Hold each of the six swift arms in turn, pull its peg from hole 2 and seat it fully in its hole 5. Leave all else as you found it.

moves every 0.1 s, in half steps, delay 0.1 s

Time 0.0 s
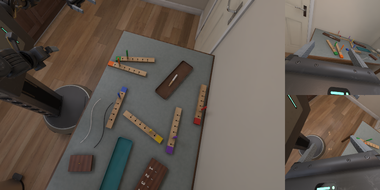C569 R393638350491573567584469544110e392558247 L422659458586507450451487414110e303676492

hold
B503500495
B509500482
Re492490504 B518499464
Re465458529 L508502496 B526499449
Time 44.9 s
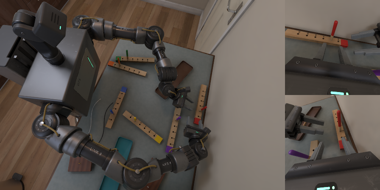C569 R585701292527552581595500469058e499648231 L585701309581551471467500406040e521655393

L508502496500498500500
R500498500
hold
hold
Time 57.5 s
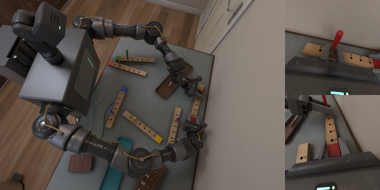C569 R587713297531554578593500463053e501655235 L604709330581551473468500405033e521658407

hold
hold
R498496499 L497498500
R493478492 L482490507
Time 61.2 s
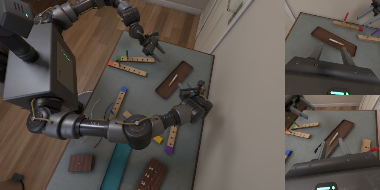C569 R560678345486557581599500517040e499631270 L530678388577557472466500406058e444637462

B456497574
B459497569
B462498563
R498500499 L501500498 B467498554
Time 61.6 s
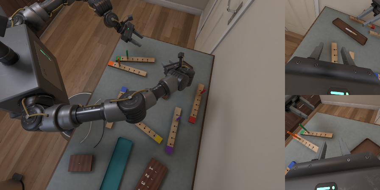C569 R536678379469558576593500538040e493631292 L497678414581557489486500401058e399637468

R502502497 B473499545
R502502497 L504500495 B480499534
R505502496 B487499521
L506502499 B494499510
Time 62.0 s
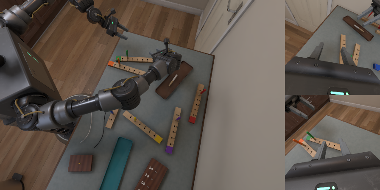C569 R521678392461558572588500547040e488631301 L479678424582557498497500400058e376636467

R505502496 L504502498
L504502498
hold
R497498500
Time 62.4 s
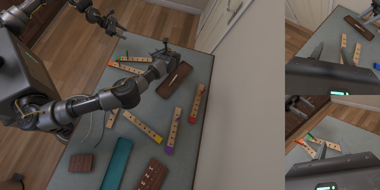C569 R522678392461557572588500547040e488631301 L480678424582557498497500400058e376637467

hold
hold
hold
R481512498 L492512487 B500500500
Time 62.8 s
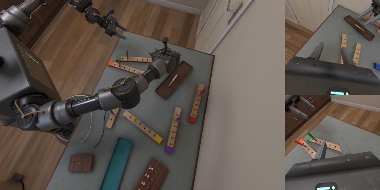C569 R522678393461557572588500548040e488631302 L480678424582557498497500400058e375636467

R460524497 L482524474
R439536491 L475536461
R426546489 L469544451
R418552488 L467552445
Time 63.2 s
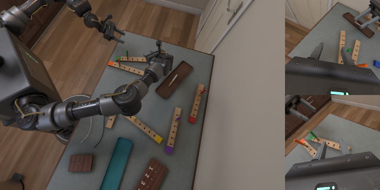C569 R510685391461557572588500547040e490633291 L475685417582557498498500400058e377640466

R414552490 L465556441
R416552491 L465556443
R420552492 L469552449
R436546499 L481546458
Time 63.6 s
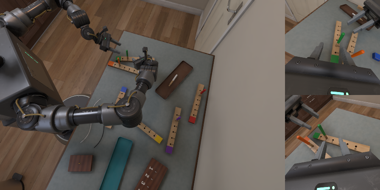C569 R492697390461557572588500547040e491638282 L467697405582557498498500400058e381648463

R451538505 L495540471
R472522507 L501524486
hold
hold
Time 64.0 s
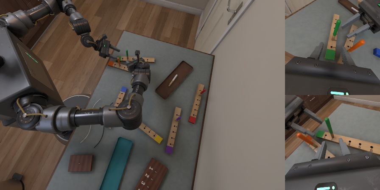C569 R486702391461557572588500547040e492641282 L467702401582557498498500400058e383652461

hold
hold
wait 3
L498498499
hold
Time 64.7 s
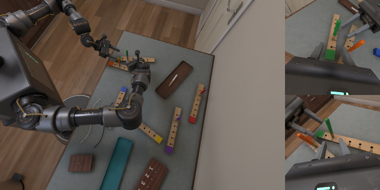C569 R486702391461557572588500548040e492641282 L467702401582557498497500400058e383652461

hold
hold
R493506515 L507518500e500510500
R484512531 L514538498
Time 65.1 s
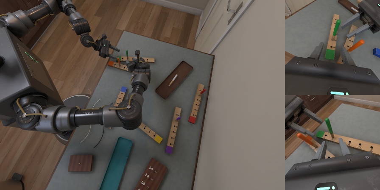C569 R485702392461557572588500548040e492641283 L467703401582557498497500400058e383653461

R479518541 L516548499
R477518543 L513542500
R478516539 L508532499
R481512531 L506520499
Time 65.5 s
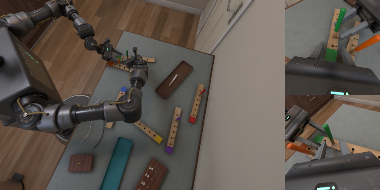C569 R481706401461557572588500548040e491644291 L470712401582558498497500400058e383660460

R487510520 L503510500
R490506513
hold
hold
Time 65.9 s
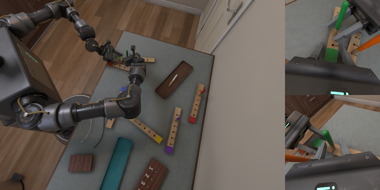C569 R479707404461557572588500548040e491646294 L470714401582557498497500400058e383662460

R500500500500500500460 L498500499500500500460
L500500500500500500460
L500500500500500500460
L500500500500500500460
L500500500500500500460
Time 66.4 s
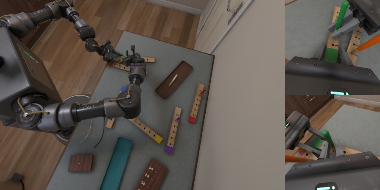C569 R479707404461557572588500548011e491646294 L470714401582557498498500400035e383662460

hold
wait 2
R500498500 L498506499499500504500
R500496500 L498514499500500507500
R500492500 L498516499
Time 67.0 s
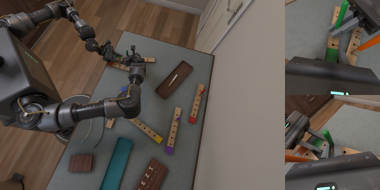C569 R479707404461558572588500548011e491645294 L470714401581558498498500400034e383662460

R500486500 L498516499500500507500
R500476500
R500472500
R500476500 L498512499500500503500
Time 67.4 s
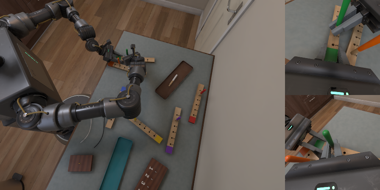C569 R479703404461557572588500548011e491643294 L470714401581559498498500400034e383661460

R502482501 L500508500500500500500
R502488501 L500506500
R502494501
R503498500
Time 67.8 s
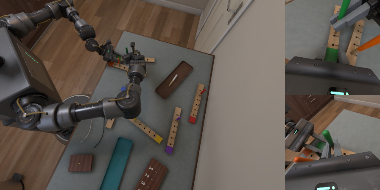C569 R479700404461557572588500548011e491642293 L470714401581559498498500400034e384661460

hold
R500500500
hold
R503500500
R518496499
R540494500
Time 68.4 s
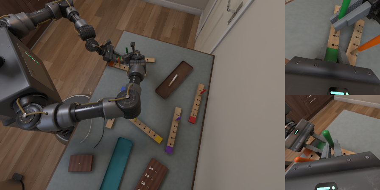C569 R479700404461557572588500548011e491641293 L470714401581559498498500400034e384661460

R567494501
R588496499
R594502499
R586508500
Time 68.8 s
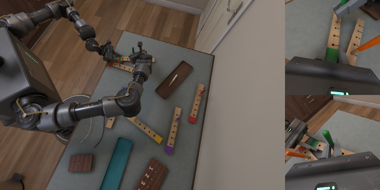C569 R494699403461557572588500548011e490641298 L470714401581559498498500400034e384661460

R560510500
R537508501
R517506501
hold
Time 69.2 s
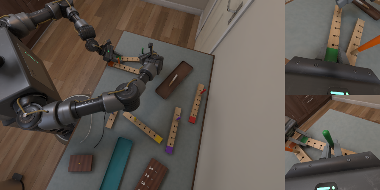C569 R506701403461557572588500548011e489643302 L470714401581559498498500400034e384661459

hold
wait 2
R500502500
R502508501
R502512501
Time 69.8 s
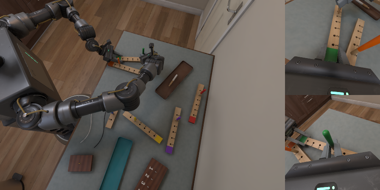C569 R506701403461557572588500548011e489644303 L470714401581559498498500400034e384661459

R502512501
R502510501
R500512500
R500512500
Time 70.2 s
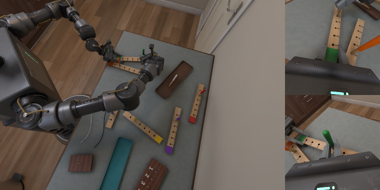C569 R506703403461557572588500548011e489645303 L470714401581559498498500400034e384661459

R500512500
R503514500
R503514500
R503516500
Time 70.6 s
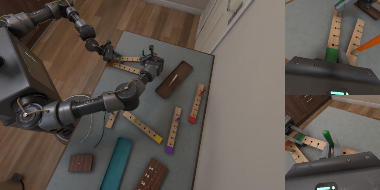C569 R506705403461557572588500548011e489646304 L470714401581559498498500400034e384661460

R503516500
R503516500
R503518500
R503522500
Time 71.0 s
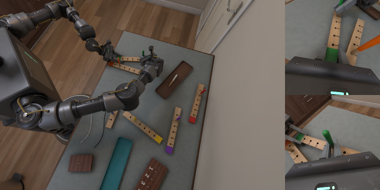C569 R506706403461557572588500548011e488647304 L470714401581559498498500400034e383661460

R503526500
R503520500
R503520500
hold
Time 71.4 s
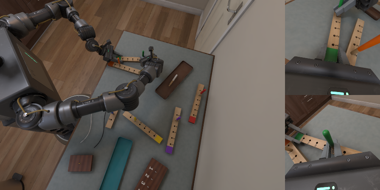C569 R506707403461557572588500548011e488648304 L470714401581559498498500400034e383661460

hold
R503512500 L498510499
R503504500 L498512499500500503500
R503500500
R503498500
hold
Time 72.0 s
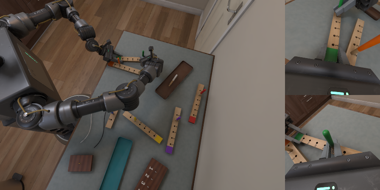C569 R506707403461557572588500548011e488648304 L470714401581559498498500400034e383661460

hold
R503504500 L497506500
R503508500500500500529 L497502500500500503521
R503510500 L497500500
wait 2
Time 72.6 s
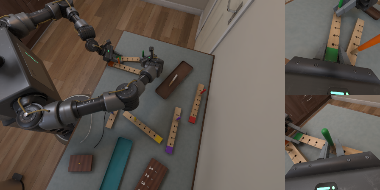C569 R506709403461557572588501548034e488648304 L470714401581559498498500400054e384661460

hold
hold
R500498497 L500498500
R506492482 L497490500
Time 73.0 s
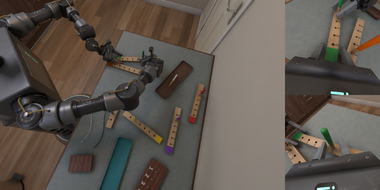C569 R506709403461557572588500548040e488648304 L470714401580560498498500400055e384661459

R509482462500502500500 L493480500
R498476443500508500500 L487470498
R478474436500514500500 L481466495500502500500
R452478441500520500500 L474464491500508500500
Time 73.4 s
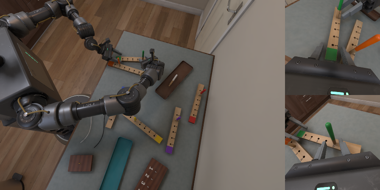C569 R506705394464557573590500544040e491644289 L468709400580560498497500400055e384656460

R430486450500526500500e506484389 L468466489500514497503
R420490457500530500500 L464474485499518494500
R417492460500532500500 L459482481499520494500
R418494463500532500500 L459490479498520496500
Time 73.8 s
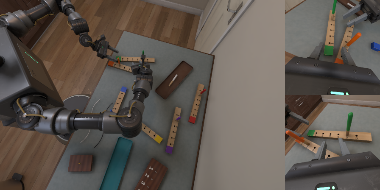C569 R490702383482558580598500522040e491642268 L460702397581557488485500401058e378655465

R421494462502530501500 L461490478498520496500
R421494462502528501500 L463494477500518497500
R424496465500526500500 L466496479500514497500e478506513
R435502476500520500500 L476502482500512497500e482514507
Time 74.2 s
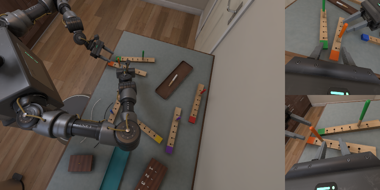C569 R475701376498557582600500503040e490643260 L453701393580555478474500404058e371657469

R453510489500514500500 L489508484500510497500e488522503
R474510498 Le494516501
L501504498
hold
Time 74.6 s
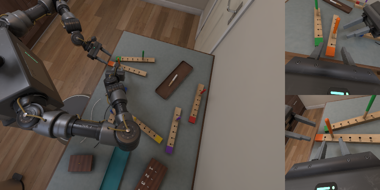C569 R467702374505557582600500494040e490645261 L451702391580554474468500405058e370660469

hold
hold
hold
hold
R502506517 L507520498
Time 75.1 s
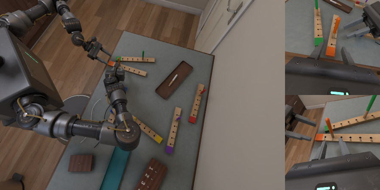C569 R467702374505557582600500494040e490645261 L451702390580554474468500405058e370660469

R503512535e505500539 L512540497
R501518548 L514548498
R503518552 L512542497
R502516544 L508532496
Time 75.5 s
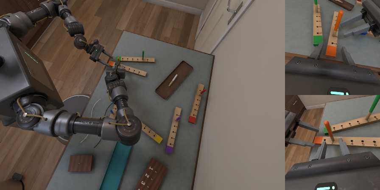C569 R467705382505557582600500494040e491646271 L453710390580554474469500405058e369669467

R502512537 L505520496
R502508524 L502510497
R501504516
hold
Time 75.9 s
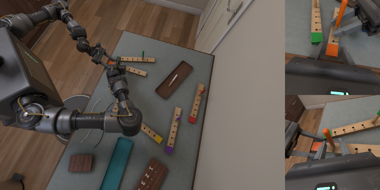C569 R468707388505557582600500494040e492648277 L454714389580554474468500405058e368673466

R499500502
R500500500500500500460 L500500500500500500460
L500500500500500500460
L500500500500500500460
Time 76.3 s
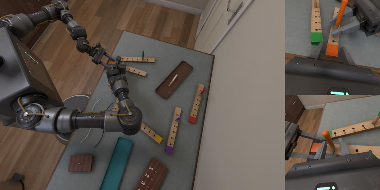C569 R468707389505557582600500494030e492648277 L454714389580554474468500405047e368673466

L500500500500500500460
hold
hold
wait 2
L497506500500500503500
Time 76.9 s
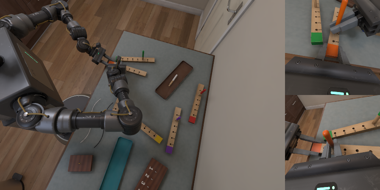C569 R468707389505557582600500494011e492648277 L454714389580554474468500405034e368673466

R500498500 L497514500502500507500
R500492500 L497516500
R500486500 L497516500502500507500
R500478500
R500474500
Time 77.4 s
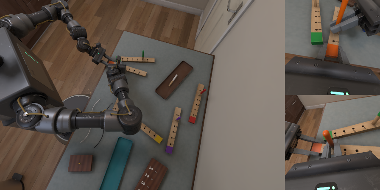C569 R468706389505557582600500494011e492646277 L454714389579555474469500405034e369672466

R500476500 L497512500500500503500
R500480500 L497508500500500500500
R500488500 L497506500
R500494500
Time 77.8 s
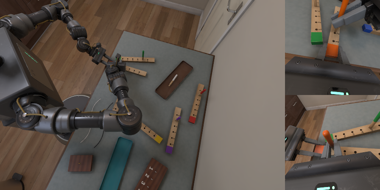C569 R468701389505557582600500494011e492643277 L454714389579555474469500405034e369672466

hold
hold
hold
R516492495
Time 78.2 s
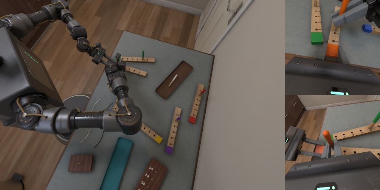C569 R468700389505557582600500494011e492643277 L454714389579555474469500405034e369672466

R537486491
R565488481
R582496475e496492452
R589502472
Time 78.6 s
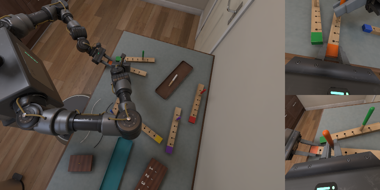C569 R480698385505557582600500494011e491641269 L454714389579555474469500405034e369672466

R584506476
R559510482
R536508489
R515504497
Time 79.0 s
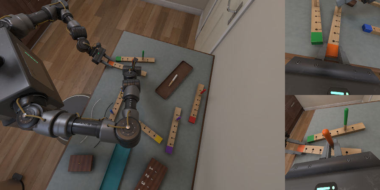C569 R493700381504557582600500495011e490642264 L454714389579555474469500405034e369672466

hold
hold
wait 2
R500502500
R500506497
